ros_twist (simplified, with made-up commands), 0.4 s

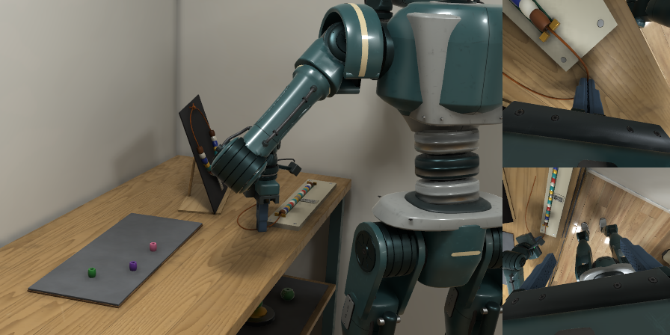R 284 49 361, 0 0 -100, 0 -100 0, 110. L 235 322 14, -1 0 -100, -100 -2 1, 1. Base. Camera -1216 732 601, 93 -24 -28, -24 -97 4

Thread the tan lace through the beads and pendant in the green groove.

right_twist: {linear: {x: 0.000, y: 0.000, z: 0.000}, angular: {x: 0.00, y: 0.00, z: 0.00}}
right_gripper: {position: 0.110}
left_twist: {linear: {x: 0.005, y: -0.024, z: 0.015}, angular: {x: 0.00, y: 0.00, z: 0.49}}
left_gripper: {position: 0.000}
cmd_vel: {linear: {x: 0.000, y: 0.000}, angular: {z: 0.000}}
